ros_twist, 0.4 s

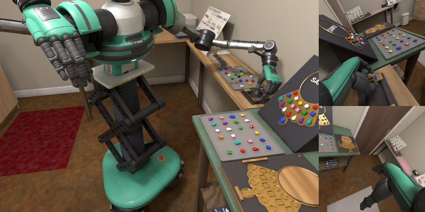R 343 -377 1155, 0 0 -100, 100 0 0, 96, tips 15 -12 123, 21 106 124, 4 106 125, -13 107 122, -28 104 102. L 534 339 837, -16 -27 -95, -78 63 -4, 16, tips 15 -25 124, 15 -68 125, 7 -44 75, -10 -40 66, -22 -39 60. Base. Camera 780 -553 1334, -59 59 -55, 73 69 -4

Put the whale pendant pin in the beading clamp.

right_twist: {linear: {x: 0.000, y: 0.000, z: 0.000}, angular: {x: 0.00, y: 0.00, z: 0.00}}
right_gripper: {position: 0.096}
right_thumb: {thumb_x: 0.000, thumb_y: 0.000, thumb_z: 0.000}
right_index: {index_x: 0.000, index_y: 0.000, index_z: 0.000}
right_middle: {middle_x: 0.000, middle_y: 0.000, middle_z: 0.000}
right_ring: {ring_x: 0.000, ring_y: 0.000, ring_z: 0.000}
right_little: {little_x: 0.000, little_y: 0.000, little_z: 0.000}
left_twist: {linear: {x: -0.001, y: -0.006, z: -0.023}, angular: {x: 0.00, y: 0.00, z: 0.00}}
left_gripper: {position: 0.016}
left_thumb: {thumb_x: 0.000, thumb_y: 0.000, thumb_z: 0.000}
left_index: {index_x: 0.000, index_y: 0.000, index_z: 0.000}
left_middle: {middle_x: 0.000, middle_y: 0.000, middle_z: 0.000}
left_ring: {ring_x: 0.000, ring_y: 0.000, ring_z: 0.000}
left_little: {little_x: 0.000, little_y: 0.000, little_z: 0.000}
cmd_vel: {linear: {x: 0.000, y: 0.000}, angular: {z: 0.000}}
